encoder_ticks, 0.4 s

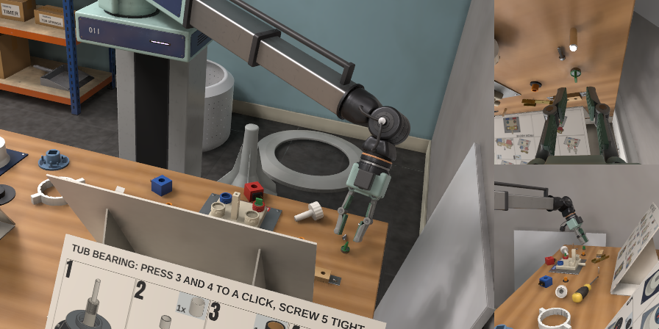R joints -60 82 216 237 -32 -76 82, 611 756 53, 51 -13 -85, 26 97 0, 30. Torso joints 663. Base. Camera 1582 765 752, -83 -20 -51, -28 96 8
1360,2982,216,237,1689,1188,2977,30,663,0,0,2048

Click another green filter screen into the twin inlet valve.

1360,2965,219,239,1687,1201,2990,30,663,0,0,2048
